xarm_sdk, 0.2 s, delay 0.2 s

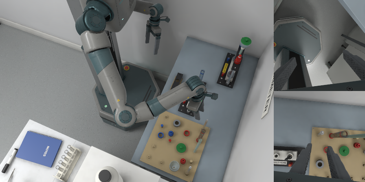R 643 -273 979, 24 -5 -97, -7 -100 3, 42. L 200 116 837, 3 -39 -92, 71 -64 29, 128. Base. Camera 635 -850 2309, -24 38 -89, 91 41 -6
right.set_servo_cartesian([642.5, -273.2, 979.1, 178.1, -14.0, -3.5])
right.set_gripper_position(278)
left.set_servo_cartesian([199.6, 116.1, 837.1, 162.4, 14.6, 43.1])
left.set_gripper_position(850)
base.move(0.0, 0.0, 0.0)

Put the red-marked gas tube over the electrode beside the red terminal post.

right.set_servo_cartesian([690.2, -342.3, 999.2, 179.5, -0.1, 0.1])
left.set_servo_cartesian([199.7, 116.1, 837.0, 162.4, 14.7, 43.1])
